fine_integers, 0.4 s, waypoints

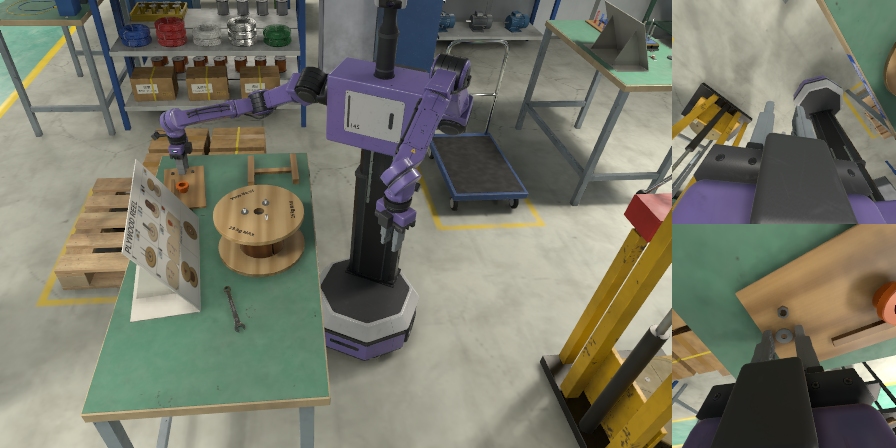R 262 -706 882, 0 0 -100, 93 36 0, 31. L 572 213 1114, 0 0 -100, -44 -90 0, 28. Base. Camera 1500 407 1981, -71 -27 -66, -38 92 3
26220,-70640,88202,17747,25860,7,3119,57242,21280,111400,-30577,7055,-19,2831,0,0,0

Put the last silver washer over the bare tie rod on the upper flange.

26226,-70657,88180,17749,25856,7,2636,57248,21282,111393,-30577,7055,-17,2831,1,2,1
